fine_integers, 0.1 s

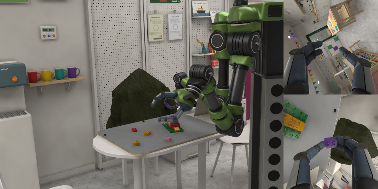R 393 -513 878, 54 -49 -69, 58 -37 72, 26, tips 0 -22 144, 12 21 146, -12 22 146. L 490 550 1113, 91 28 -29, -39 38 -84, 43, tips 0 30 145, 12 -29 146, -12 -29 146. Base. Camera 512 1730 1422, 3 -98 -20, -100 -2 -4
39327,-51269,87849,20925,10765,3516,2602,0,-2150,14428,1152,2120,14639,-1151,2204,14594,49047,55015,111259,-12038,14735,-5309,4277,0,3049,14535,1152,-2938,14628,-1152,-2938,14628,0,0,0

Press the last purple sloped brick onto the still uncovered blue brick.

39001,-49740,87902,23119,6520,5278,1148,0,-666,13904,1151,739,14219,-1152,1086,14237,49050,55008,111261,-12043,14746,-5305,4307,0,3025,14555,1152,-2973,14634,-1151,-2973,14634,1,2,-1
